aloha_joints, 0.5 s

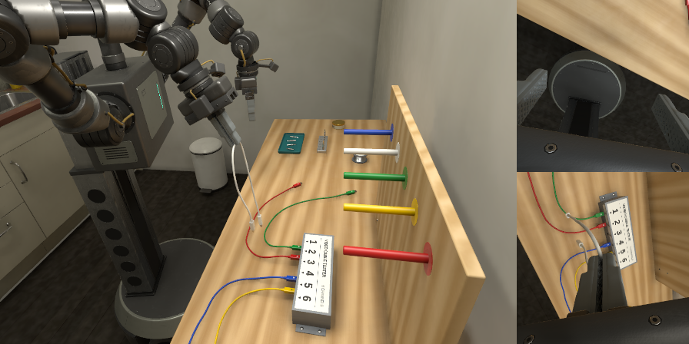R joints -2 135 26 131 -62 20 79, 426 -408 315, 43 -10 -90, 87 -22 44, 2. L joints 138 -4 -120 99 -49 42 -164, 457 -9 226, 0 0 -100, 0 -100 0, 110. Torso joints 630. Base. Camera 495 -1017 604, -3 85 -53, 100 -2 -9
[2.410, -0.068, -2.095, 1.726, -0.848, 0.741, -2.866, 1.00, -0.032, 2.355, 0.448, 2.279, -1.078, 0.352, 1.377, 0.02, 0.630, 0.000, 0.000, 0.000]

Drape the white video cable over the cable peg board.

[2.410, -0.068, -2.094, 1.727, -0.848, 0.741, -2.865, 1.00, -0.128, 2.398, 0.457, 2.075, -1.024, 0.240, 1.261, 0.00, 0.630, 0.000, 0.000, 0.000]
